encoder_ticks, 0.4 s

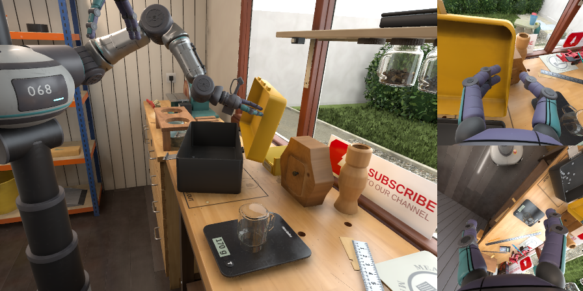R joints 143 -12 56 41 155 106 135, 325 23 467, 0 0 -100, 0 100 0, 83, tips 0 -50 96, 8 49 97, -8 49 97. L joints 131 32 5 97 17 44 56, 487 367 274, 84 42 -35, 45 -89 0, 23, tips 0 18 96, 8 -17 97, -8 -17 97. Torso joints 500. Camera 722 -346 462, -42 83 -37, 89 46 3
3670,1916,2680,2514,3809,3254,3585,83,0,-50,96,8,49,97,-8,49,97,3540,2417,2101,3153,2241,2546,2680,23,0,18,96,8,-17,97,-8,-17,97,500

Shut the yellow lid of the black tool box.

3671,1916,2680,2514,3809,3254,3585,83,0,-50,96,8,49,97,-8,49,97,3472,2408,2122,3041,2244,2489,2680,24,0,17,96,8,-17,97,-8,-17,96,500
